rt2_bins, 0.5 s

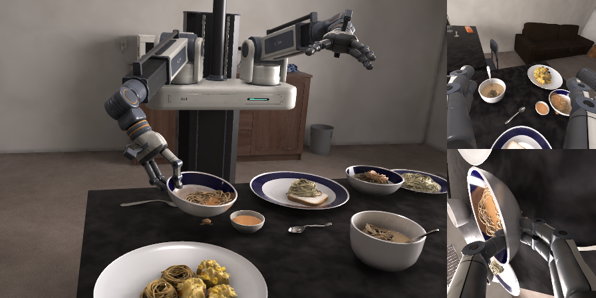R 692 -276 86, 45 49 -75, -50 -56 -66, 0, tips 0 -12 145, 12 4 145, -12 3 145. L 697 129 413, 85 -44 -29, -44 -89 9, 126, tips 0 75 145, 12 -74 147, -12 -74 147. Camera 1662 -425 483, -92 26 -29, 25 97 5

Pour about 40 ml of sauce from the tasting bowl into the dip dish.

0 134 94 102 148 110 127 255 128 128 128 128 128 128 128 128 128 128 128 128 128 128 128 0 128 128 128 128 128 128 128 128 128
